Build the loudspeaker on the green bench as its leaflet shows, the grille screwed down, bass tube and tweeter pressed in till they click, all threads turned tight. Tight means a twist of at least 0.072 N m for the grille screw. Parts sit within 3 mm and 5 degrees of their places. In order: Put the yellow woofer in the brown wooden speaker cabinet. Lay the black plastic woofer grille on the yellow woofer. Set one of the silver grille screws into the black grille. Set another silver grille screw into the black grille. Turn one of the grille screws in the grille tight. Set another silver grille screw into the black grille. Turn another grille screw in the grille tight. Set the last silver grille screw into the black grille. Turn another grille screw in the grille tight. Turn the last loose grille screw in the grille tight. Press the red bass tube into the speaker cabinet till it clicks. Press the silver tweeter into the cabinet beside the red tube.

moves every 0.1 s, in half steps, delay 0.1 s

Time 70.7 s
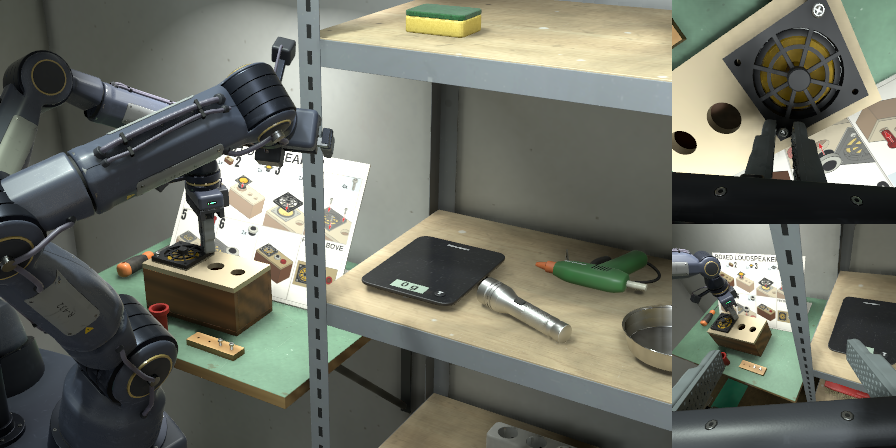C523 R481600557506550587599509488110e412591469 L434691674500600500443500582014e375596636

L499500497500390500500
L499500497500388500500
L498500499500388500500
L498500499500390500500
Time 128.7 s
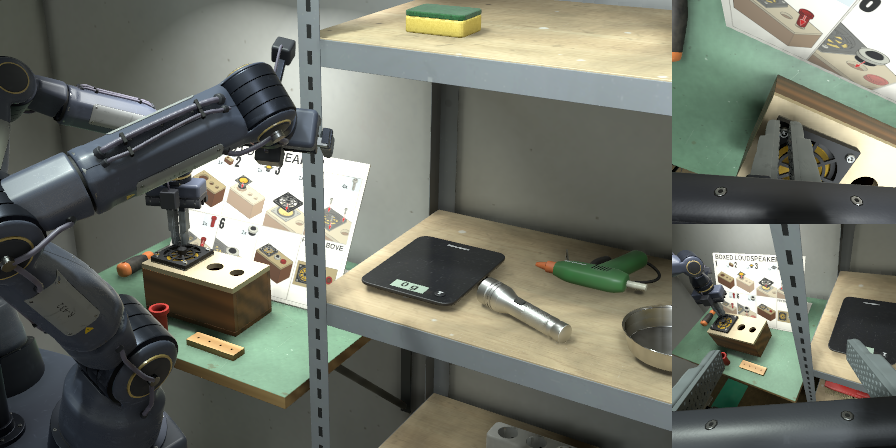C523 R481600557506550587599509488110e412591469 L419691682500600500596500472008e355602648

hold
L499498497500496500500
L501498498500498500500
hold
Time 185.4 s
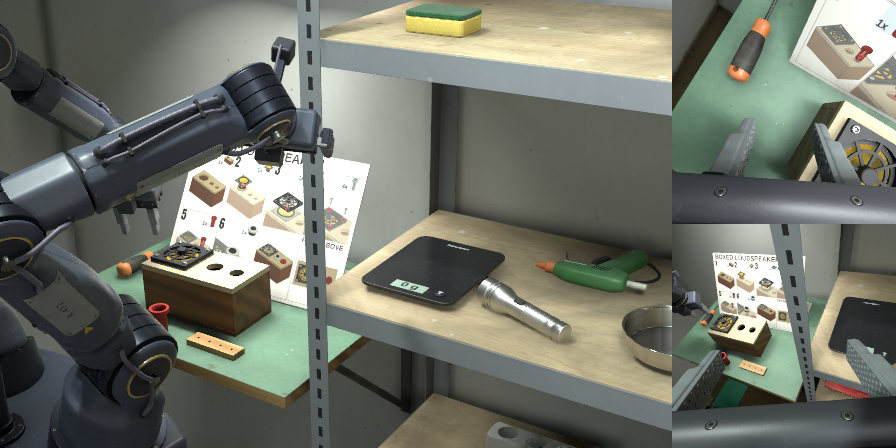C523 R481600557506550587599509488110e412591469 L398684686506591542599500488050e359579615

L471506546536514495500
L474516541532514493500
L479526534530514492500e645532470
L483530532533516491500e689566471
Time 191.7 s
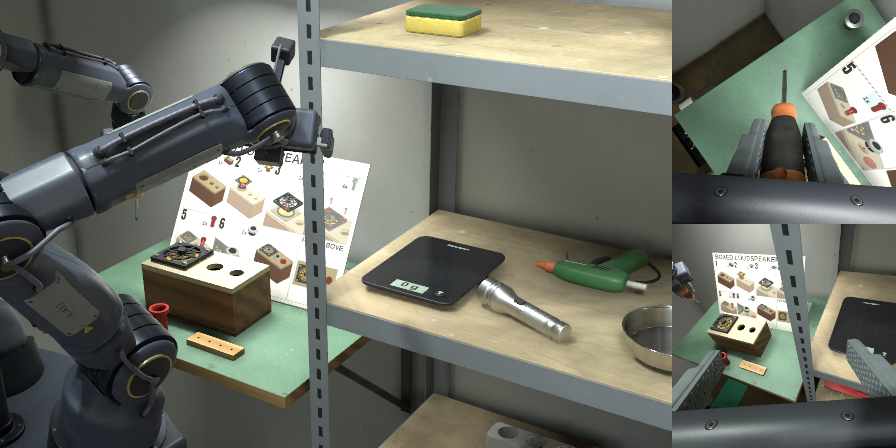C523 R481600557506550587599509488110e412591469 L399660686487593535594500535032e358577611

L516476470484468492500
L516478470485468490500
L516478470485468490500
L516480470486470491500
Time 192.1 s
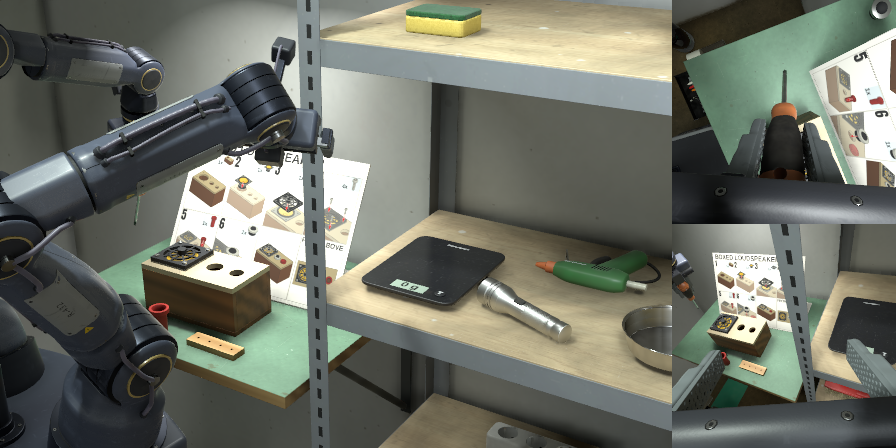C523 R481600557506550587599509488110e412591469 L403655680487597521583499556032e361577611

L518482471487468489500
L520484472485468489500
L520484472486468487500
L520488472489468486500
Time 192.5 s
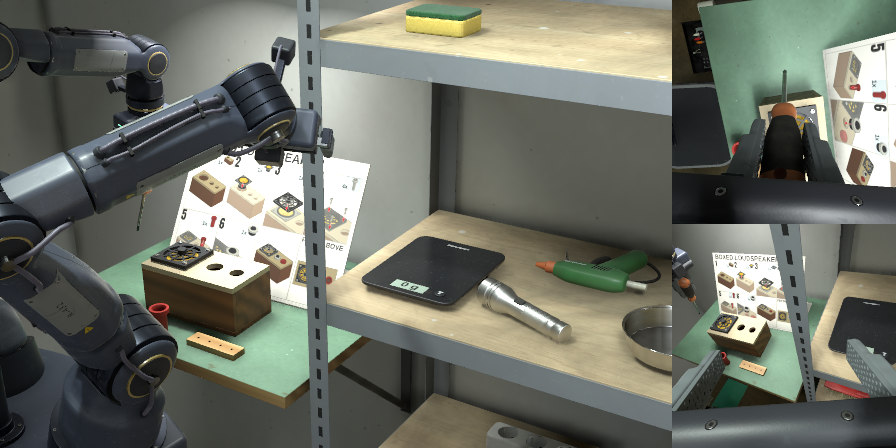C523 R481600557506550587599509488110e412591469 L408652674491599508567500574032e362578612

L521488470489468486500
L520490472489470486500
L522492473490470484500
L524494474493470483500
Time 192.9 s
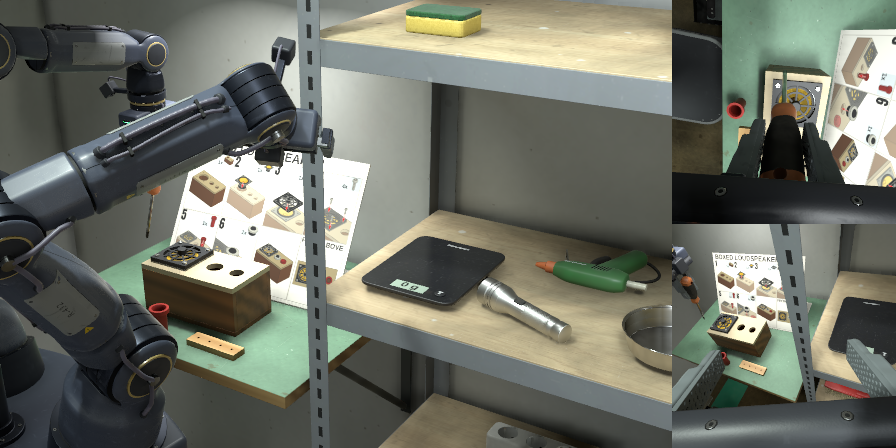C523 R481600557506550587599509488110e412591469 L413650668502600500547500588032e360577611

L523496475493468483500e493494488
L523498475493468483500
L523500475494468484500
L522502477497470483500
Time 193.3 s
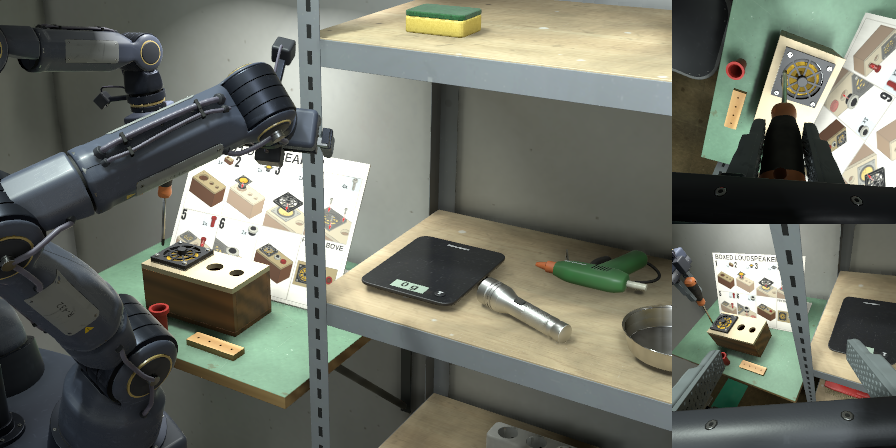C523 R481600557506550587599509488110e412591469 L418650663514599497524500597032e358576608

L521502479497472483500
L517502484497478488500
L512504488498484490500
L505510494498490495500
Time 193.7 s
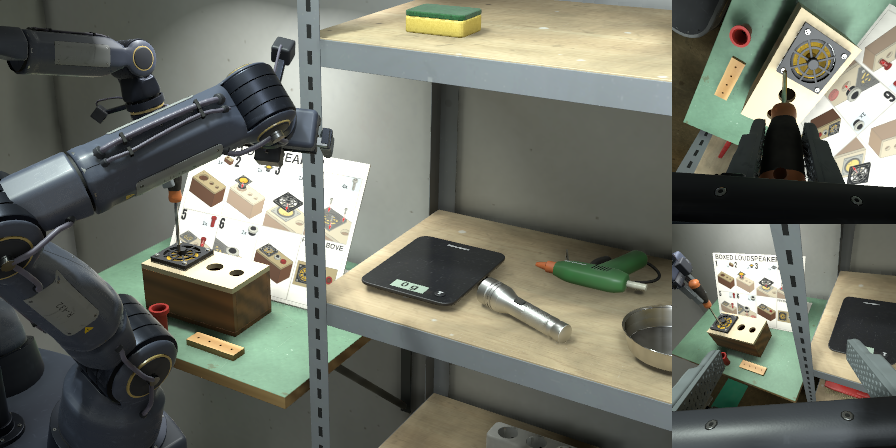C523 R481600557506550587599509488110e412591469 L423651659525597498507500600032e354575606

L500514496499496497500
hold
hold
hold
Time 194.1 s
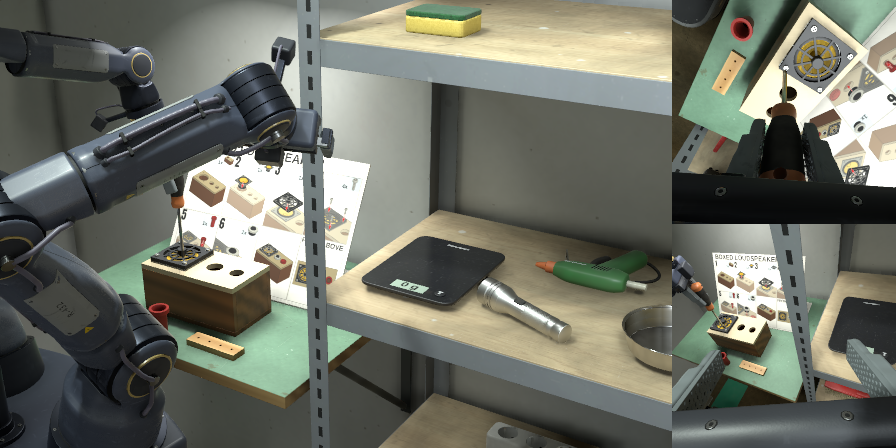C523 R481600557506550587599509488110e412591469 L423653659526597498505500600032e354575606

L500500500500496500500
L500500500500492500500
L498500499502484501500
L498500499503478499500
L499502497501472498500
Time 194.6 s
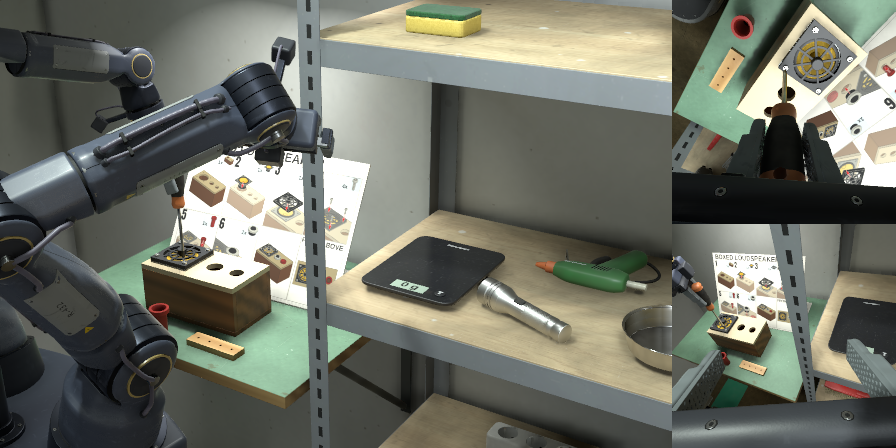C523 R481600557506550587599509488110e412591469 L423653659526597501496500600032e354574605

L499502497500468500500
L499502497500464500500
L499502497503466499500
L499502497503470499500
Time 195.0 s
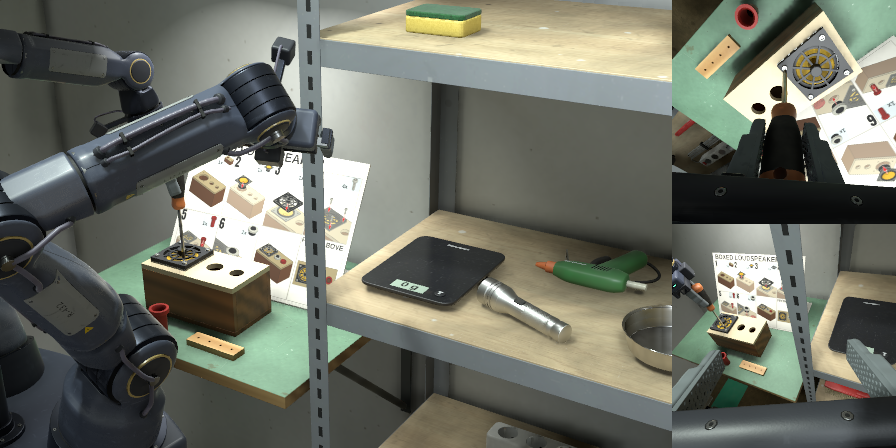C523 R481600557506550587599509488110e412591469 L423654658525596508472499596032e353574602

L501502498500474500500
L498502499500480500500
L498502499500486500500
L498506499
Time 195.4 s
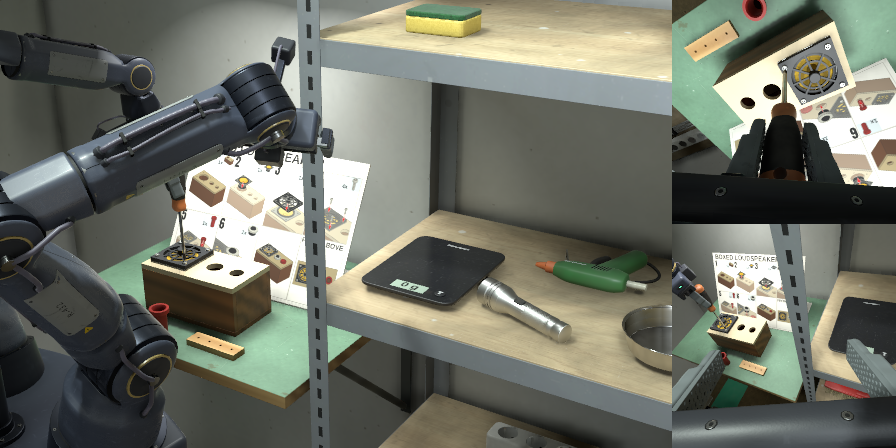C523 R481600557506550587599509488110e412591469 L423654658523596513455498589032e354573601

L498508499500498500500
L498506499
hold
hold
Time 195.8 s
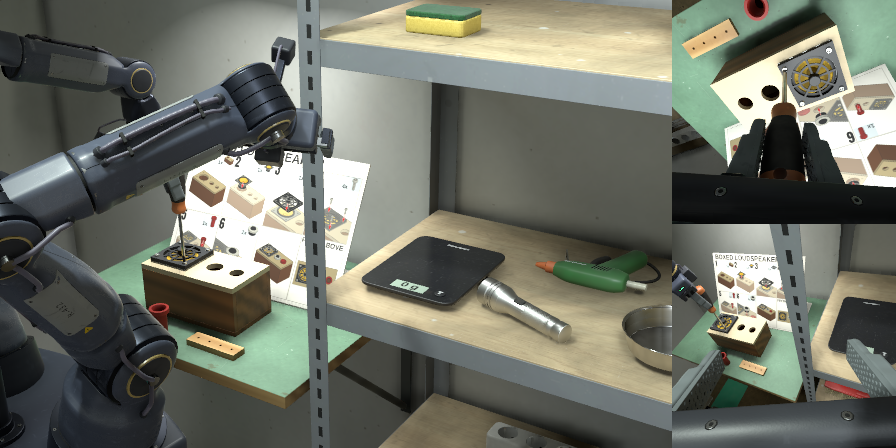C523 R481600557506550587599509488110e412591469 L423655658523596514453499588032e354573601

L499502502500514500500
L499502502500526500500
L497502501500532500500
L497500501502532501500
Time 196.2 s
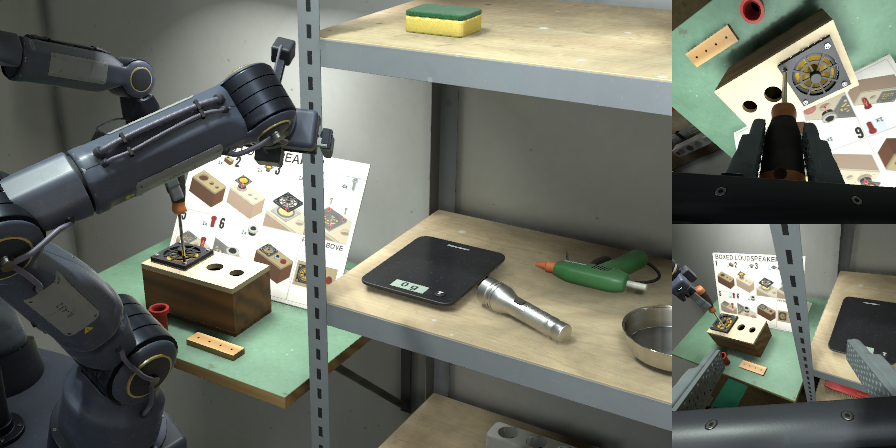C523 R481600557506550587599509488110e412591469 L423656658525596510468499595032e354574603

L497500501502532501500
L497500501500532500500
L497500501500532500500e505502507
L497500501502532501500
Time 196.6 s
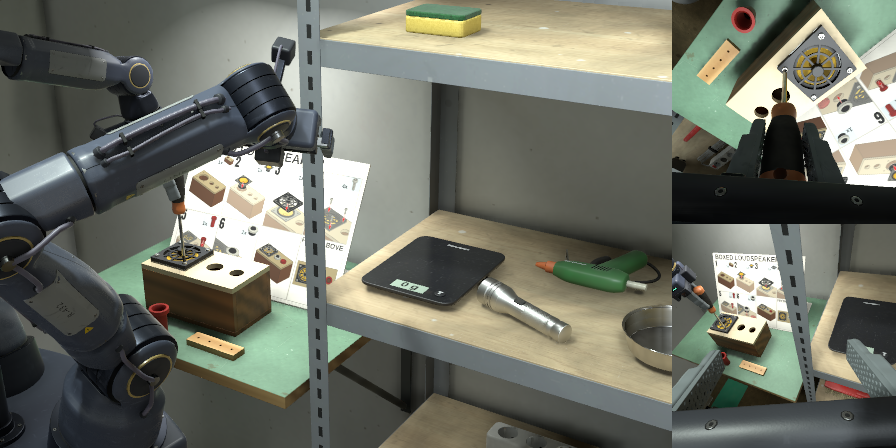C523 R481600557506550587599509488110e412591469 L423656659527596503493499600032e354574605

L498498499500492500500
hold
hold
hold
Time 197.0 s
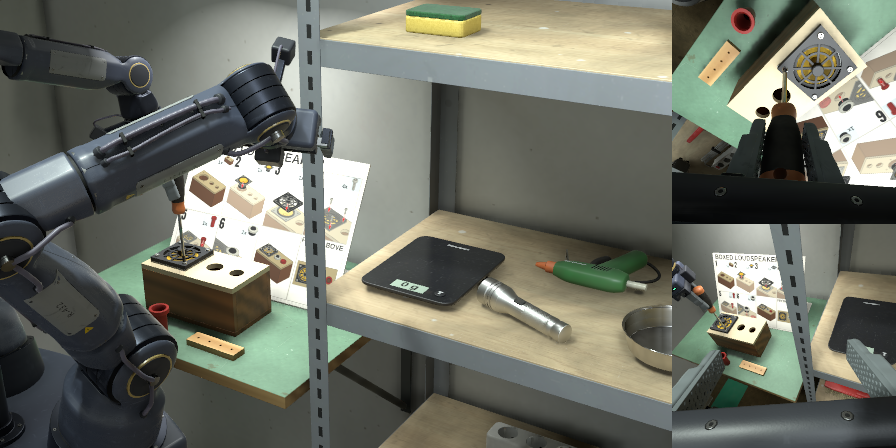C523 R481600557506550587599509488110e412591469 L423656658527596504487499599032e354574605

hold
L498500499500508500500
L498500499500516500500
L499502502500520500500
L500502500500520500500
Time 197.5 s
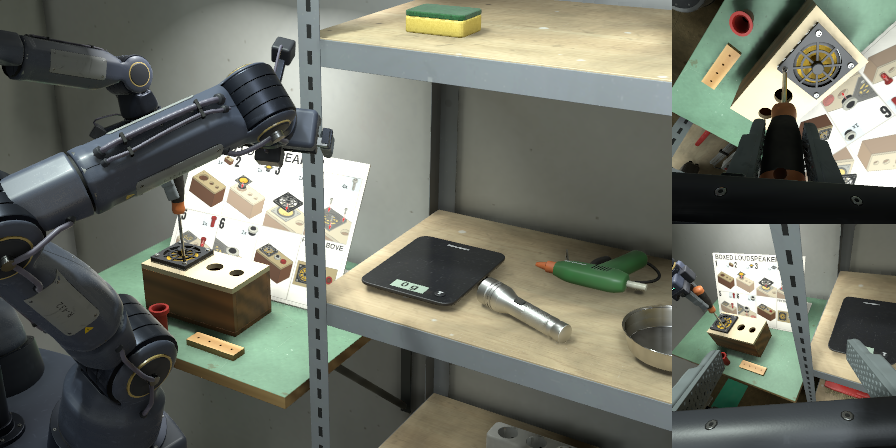C523 R481600557506550587599509488110e412591469 L423656659527596501498499600032e354575606

L498502499500514500500
hold
hold
L498502499502498501500
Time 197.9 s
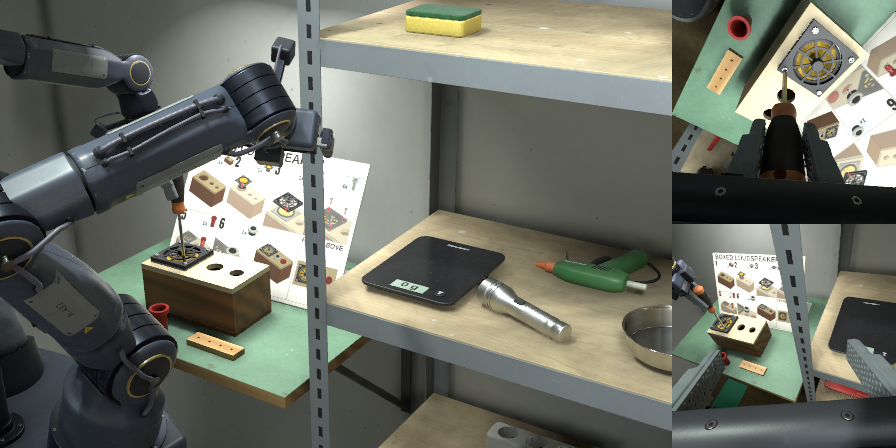C523 R481600557506550587599509488110e412591469 L423656659527596500502499600032e354575606

L498500499502494501500
L498500499500492500500
L498496499500490500500
L498482499502490501500
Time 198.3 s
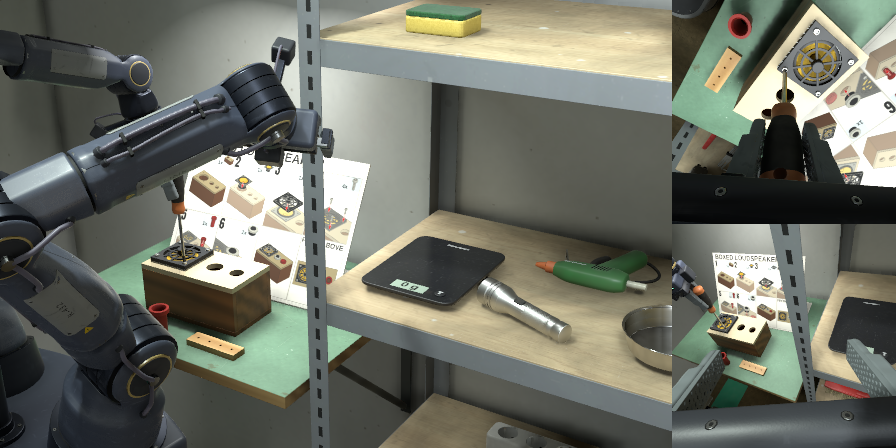C523 R481600557506550587599509488110e412591469 L423655659527596502495499600032e353575606

L499468502502492501500
L494466517500490500500
L489472537498484499500
L485484564498480499500
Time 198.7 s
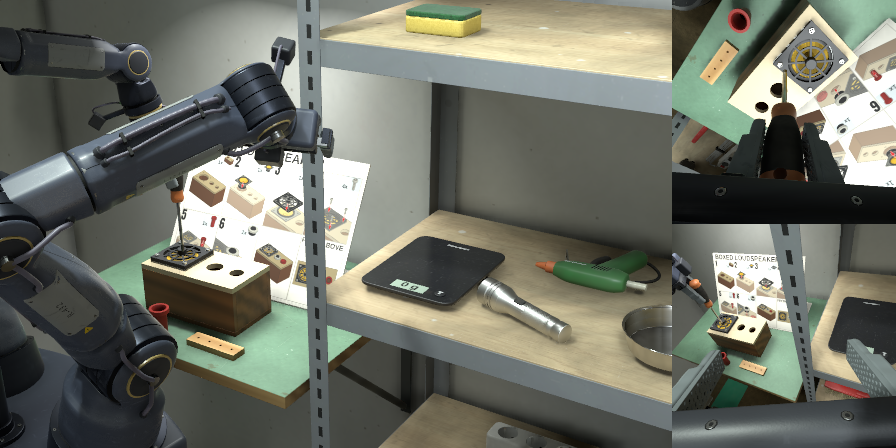C523 R481600557506550587599509488110e412591469 L422649662527596504488499599032e353574605

L480494584500476500500
L480504584500476500500
L482510569502480501500
L488518543502484501500
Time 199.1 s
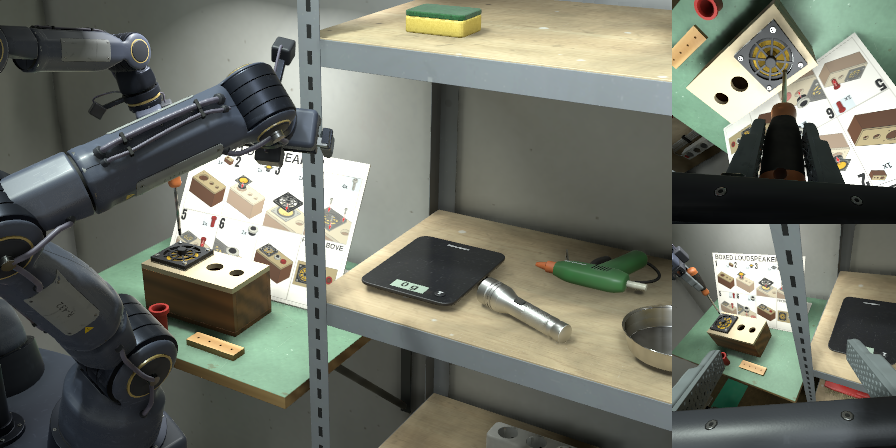C523 R481600558506550587599509488110e412591469 L418650679525596508472499596032e360577611

L492520521501488498500
L497512505501494498500
L498504499
hold
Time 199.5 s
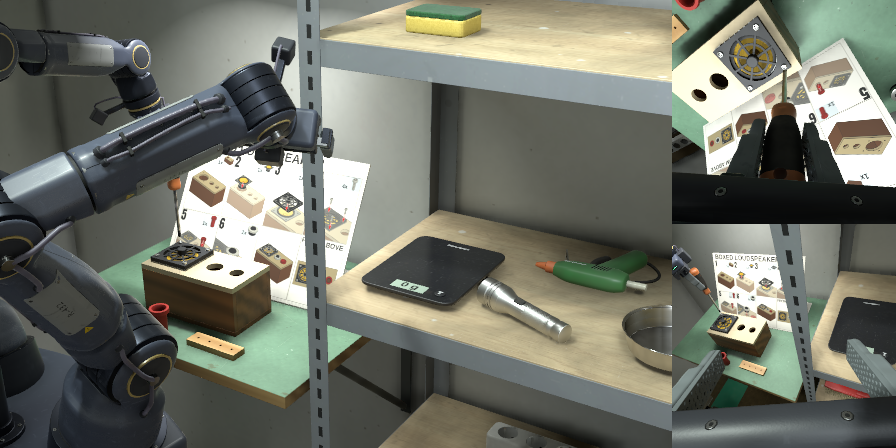C523 R481600557506550587599509488110e412591469 L417653682525596510466499594032e361578613

hold
L498498499500496500500
L499498497500492500500
L499500497500486500500
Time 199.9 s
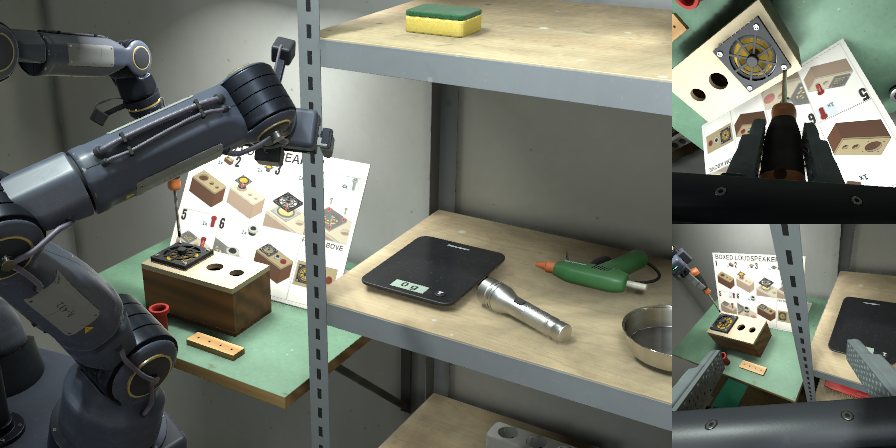C523 R481600557506550587599509488110e412591469 L418653682524596511464499593032e361578612

L499500497500480500500
L499500497500474500500
L501500498501470498500
L501502498501468498500
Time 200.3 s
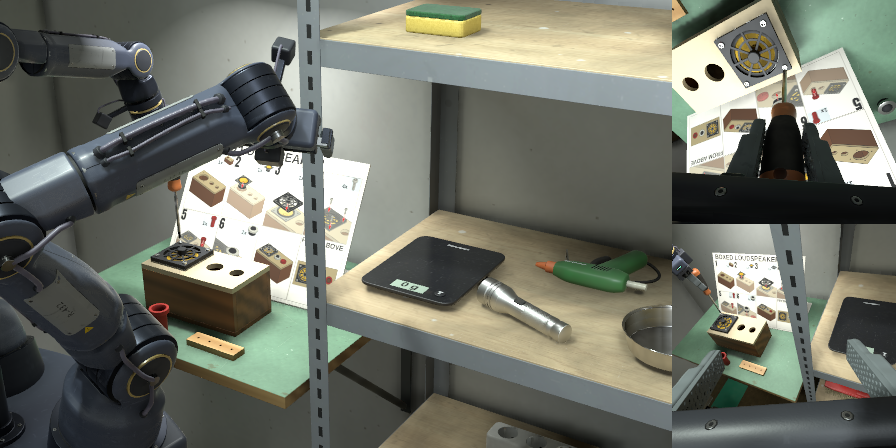C523 R481600557506550587599509488110e412591469 L418653682522596515447499585032e362577610

L500502496500468500500
L499502497500472500500
L499502497500476500500
L499502497500482500500
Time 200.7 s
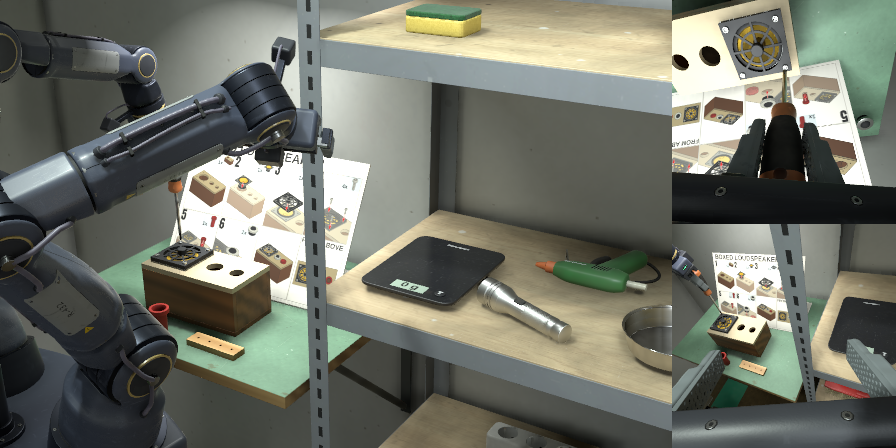C523 R481600557506550587599509488110e412591469 L418654681519596520430499572032e365576607

L499502497502488501500
L498504499
L498506499
L498506499
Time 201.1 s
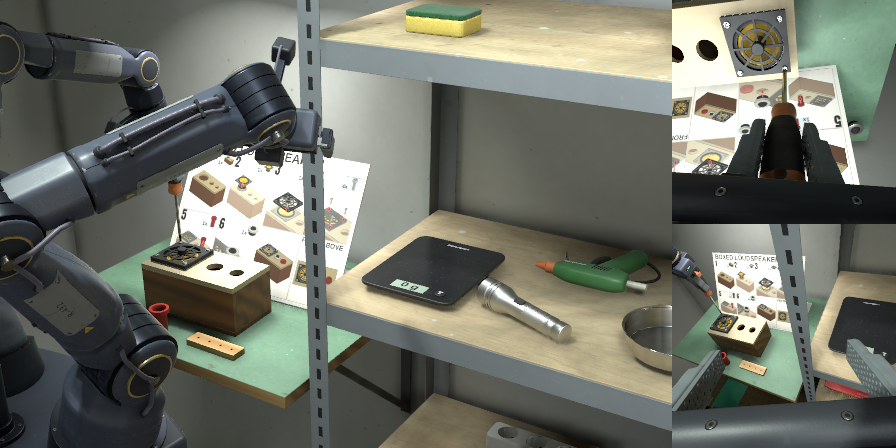C523 R481600557506550587599509488110e412591469 L418655681517596521426498568032e366576607

hold
hold
L498502499500512500500
L497502501500526500500
L497502501500534500500
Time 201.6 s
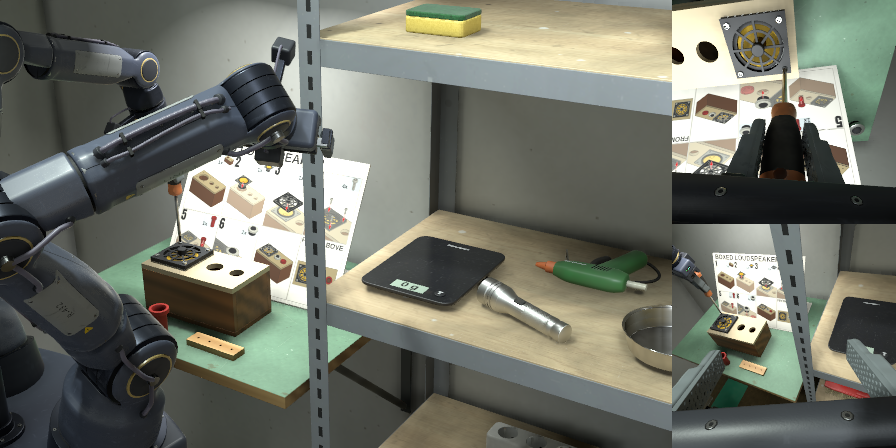C523 R481600557506550587599509488110e412591469 L418655681518596521431498572032e364577608

L497502501500534500500
L497500501500532500500
L497500501500532500500
L497500501500534500500
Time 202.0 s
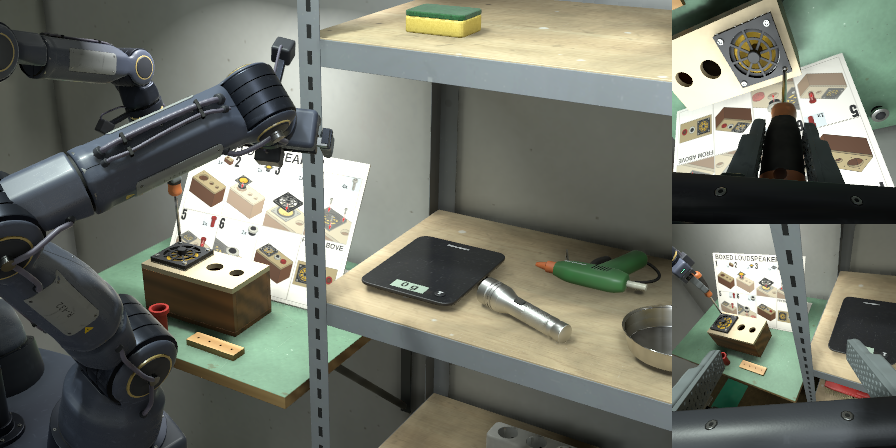C523 R481600557506550587599509488110e412591469 L418656682523596515450498587032e362577611

L497500501501534498500
L498498499500496500500
hold
hold
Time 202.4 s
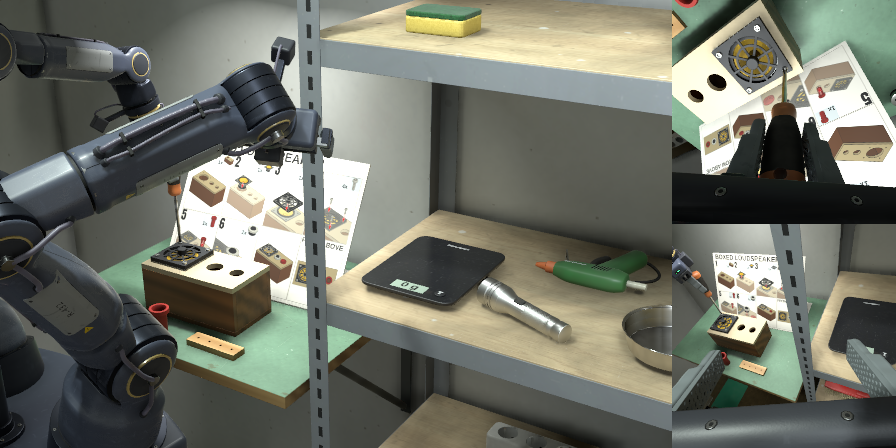C523 R481600558506550587599509488110e412591469 L418656682524596513457499590032e361577612

hold
hold
L498500499500508500500
L498500499500518500500
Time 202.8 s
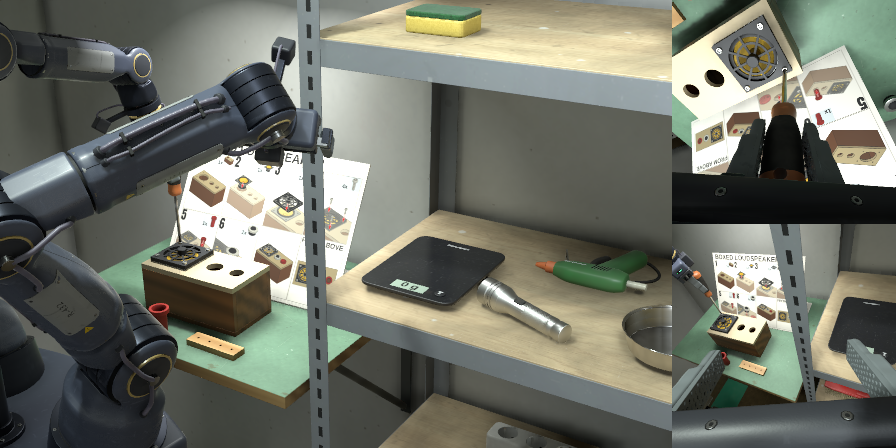C523 R481600557506550587599509488110e412591469 L418656682524596513457499590032e361577612

L497502501500522500500
L498502499500520500500
L498502499
L498502499500506500500
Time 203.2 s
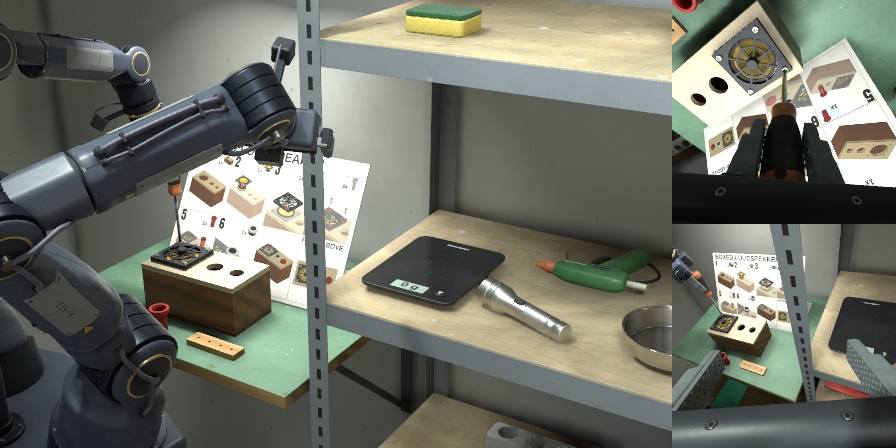C523 R481600557506550587599509488110e412591469 L417656682526596510470499595032e360578614

hold
hold
L501502498502500501500
L501500498502496501500
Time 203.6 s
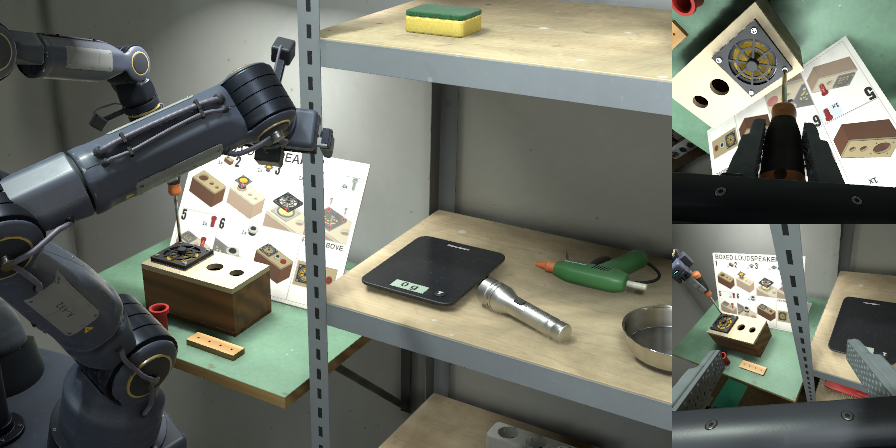C523 R481600557506550587599509488110e412591469 L418656682526596510470498596032e360578614

L498500499500492500500
L498498499500490500500
L499492497500492500500
L497484496500494500500
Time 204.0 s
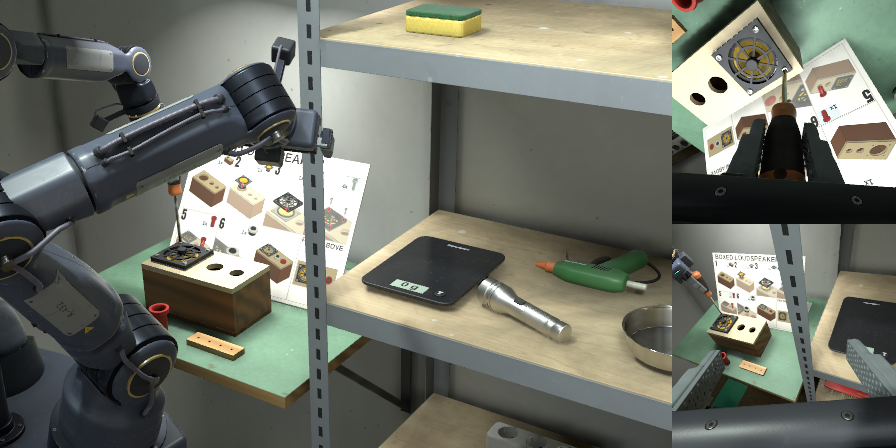C523 R481600557506550587599509488110e412591469 L418655682525596511465498594032e360578613

L494480490500492500500
L487480481500486500500
L476486462500478500500
L468494447500474500500
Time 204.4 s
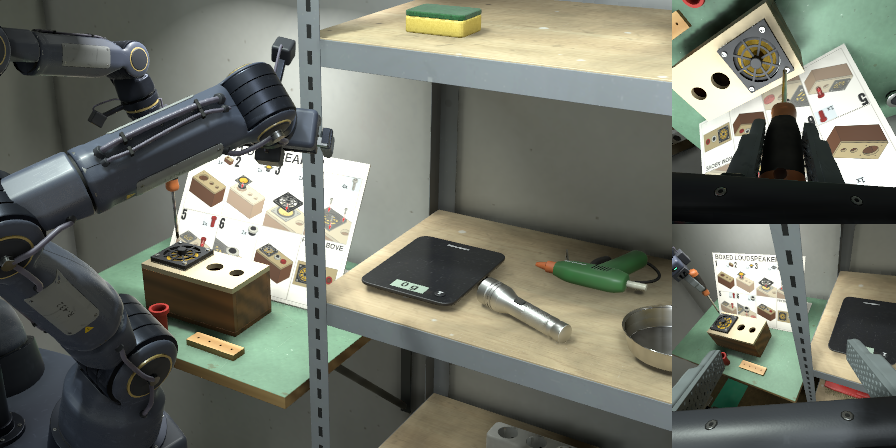C523 R481600557506550587599509488110e412591469 L416652679524596513457498590032e356576609

L467500444500474500500
L472504451500476500500
L480506468500482500500
L488506483500490500500
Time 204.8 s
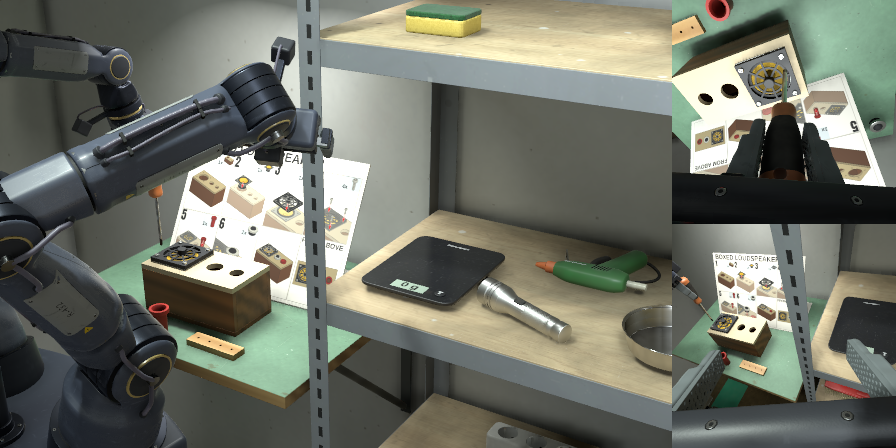C523 R481600557506550587599509488110e412591469 L410652668521596518441498581032e346574602

L495504493
L499500497500498500500
hold
hold
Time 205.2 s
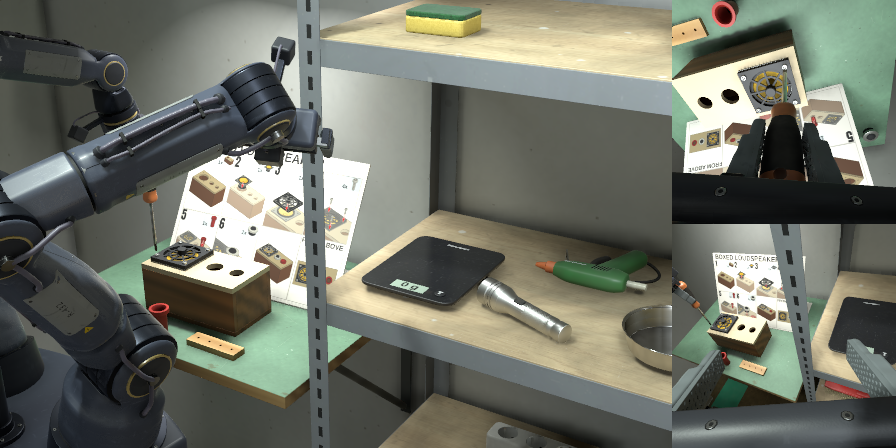C523 R481600557506550587599509488110e412591469 L409653667520596518438498579032e345573602

L500500500500502500500
L500502500500506500500
L497502501500508500500
L497504501500508500500
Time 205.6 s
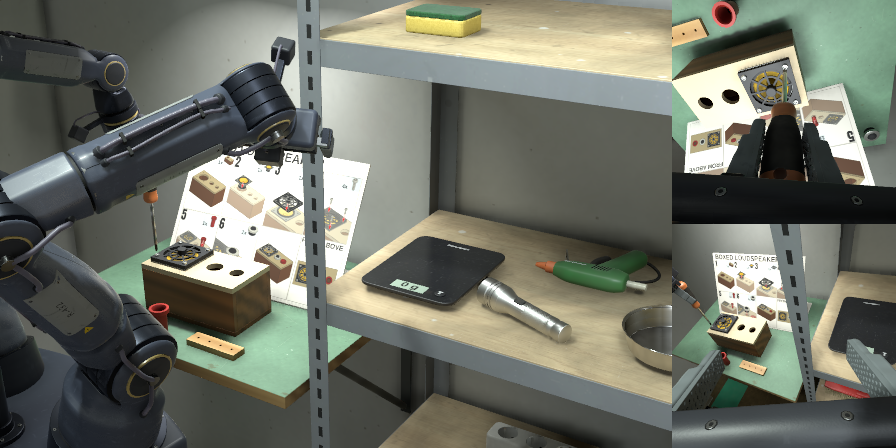C523 R481600557506550587599509488110e412591469 L409654667521596518441498581032e345574602

L497504501498508499500
L500506500499506497500
L500508500501504498500
L498508499
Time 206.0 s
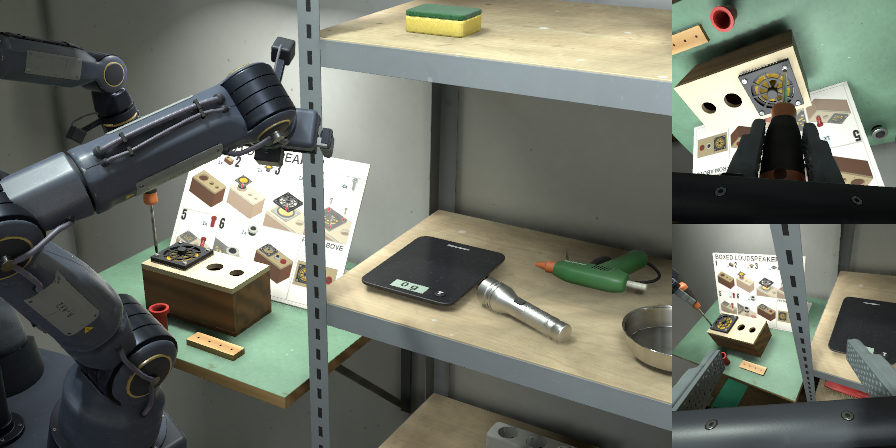C523 R481600557506550587599509488110e412591469 L409655667523596516445499583032e345574603

hold
L498506499
hold
hold
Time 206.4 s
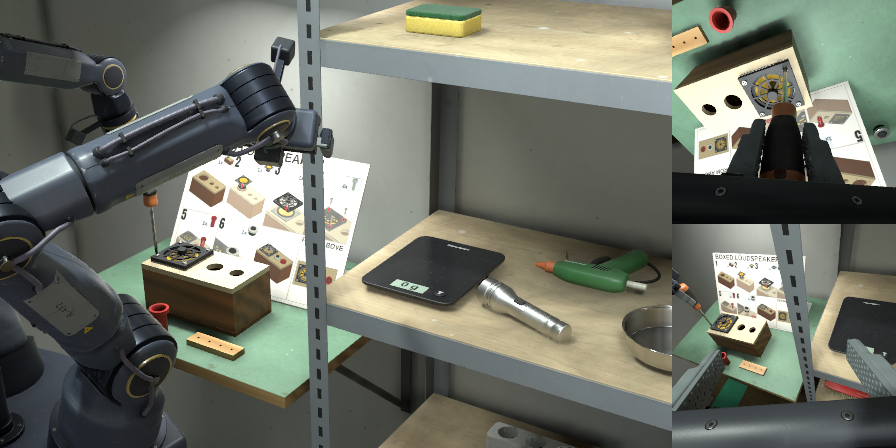C523 R481600557506550587599509488110e412591469 L409655667523596516445499584032e345574603

L500504500500514500500
L499504502500526500500
L499504502500532500500
L499502502500532500500
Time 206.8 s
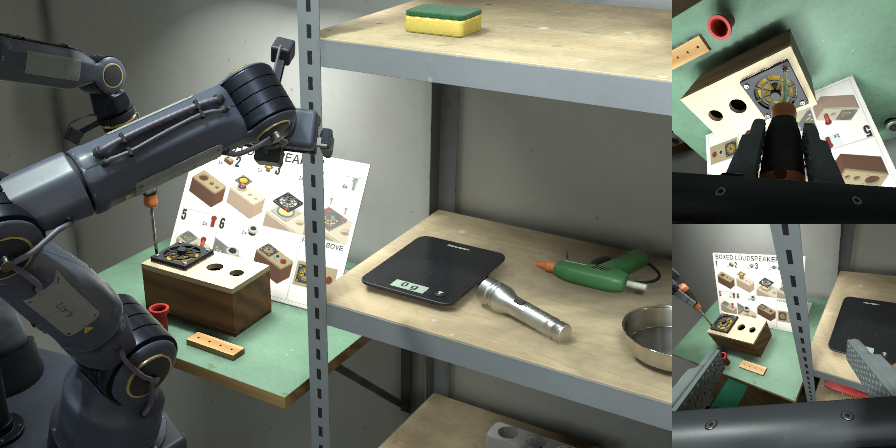C523 R481600557506550587599509488110e412591469 L409656667525596512459499591032e345574605

L500502500500532500500
L500502500502532501500
L500502500502536501500
L498498499500498500500
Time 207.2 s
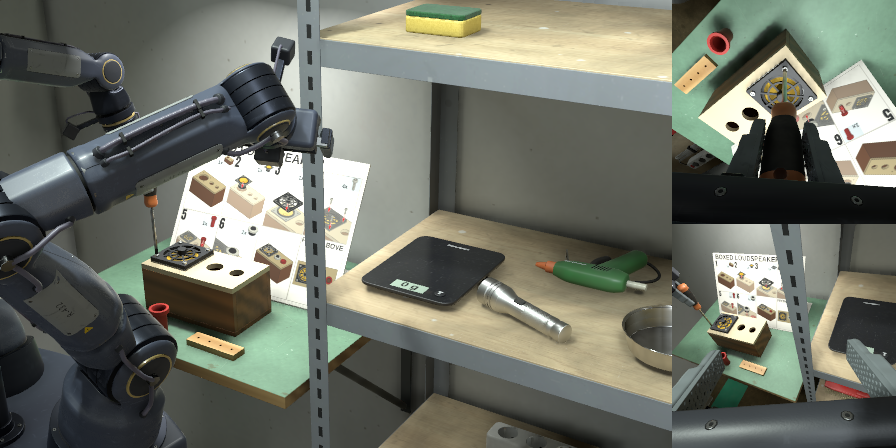C523 R481600557506550587599509488110e412591469 L409656667526596506482499598032e346575607

hold
hold
hold
hold
L500500500500508500500
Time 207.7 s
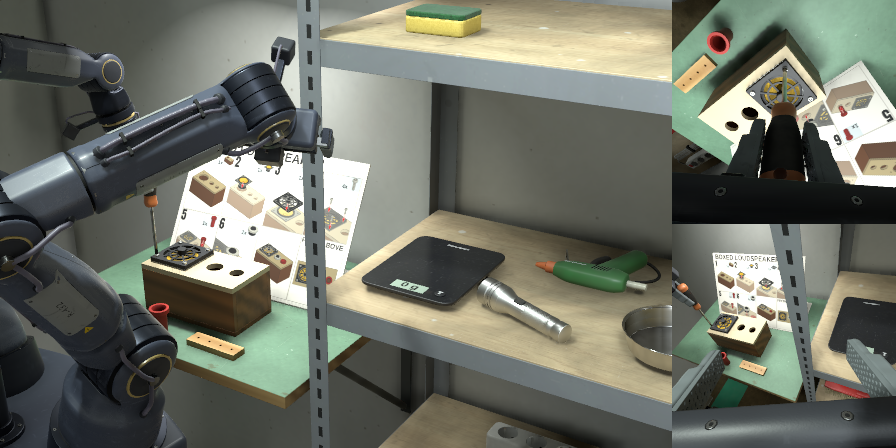C523 R481600557506550587599509488110e412591469 L409656667526596508475499597032e345574606

L500500500500516500500
L499502502500520500500
L500502500500520500500
L498502499500514500500
